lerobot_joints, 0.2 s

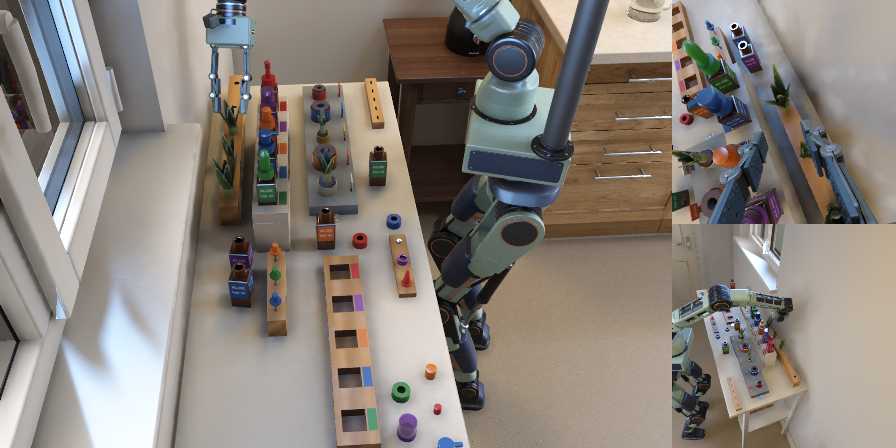R joints 10 46 29 68 13 69 -91, 615 207 233, -8 53 -85, 99 12 -2, 46. Torso joints 404. Base. Camera 106 1361 1067, 16 -70 -69, -97 -23 0
{"j1.pos": 10.1, "j2.pos": 46.4, "j3.pos": 28.6, "j4.pos": 67.8, "j5.pos": 12.7, "j6.pos": 69.2, "j7.pos": -90.8, "grip.pos": 33, "t1.pos": 403.7, "forward.pos": 0.0, "left.pos": 0.0, "turn_left.pos": 0.0}

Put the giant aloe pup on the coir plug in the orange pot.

{"j1.pos": 6.9, "j2.pos": 52.0, "j3.pos": 29.0, "j4.pos": 65.3, "j5.pos": 10.6, "j6.pos": 67.2, "j7.pos": -94.1, "grip.pos": 33, "t1.pos": 403.7, "forward.pos": 0.0, "left.pos": 0.0, "turn_left.pos": 0.0}
